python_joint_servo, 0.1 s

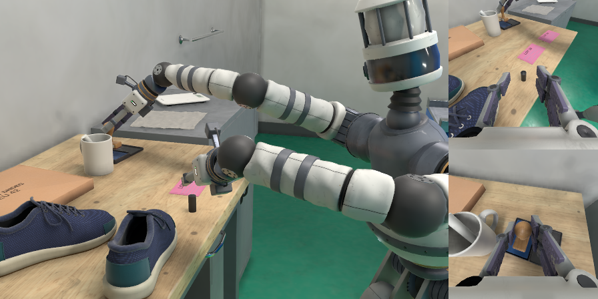R joints 133 4 -76 57 92 -51 137, 620 -556 998, 67 -32 -67, -43 -90 0, 29. L joints 121 26 88 76 -36 -52 127, 495 -64 1006, 1 -87 -50, -100 0 0, 50. Torso joints 397. Camera 764 806 1376, -33 -89 -32, -94 34 0
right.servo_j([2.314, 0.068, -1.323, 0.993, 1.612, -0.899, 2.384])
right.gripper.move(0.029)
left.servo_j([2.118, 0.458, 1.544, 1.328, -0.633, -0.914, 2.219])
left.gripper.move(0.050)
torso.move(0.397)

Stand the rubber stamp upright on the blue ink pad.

right.servo_j([2.300, 0.091, -1.325, 0.936, 1.600, -0.891, 2.429])
right.gripper.move(0.019)
left.servo_j([2.117, 0.456, 1.544, 1.326, -0.632, -0.916, 2.218])
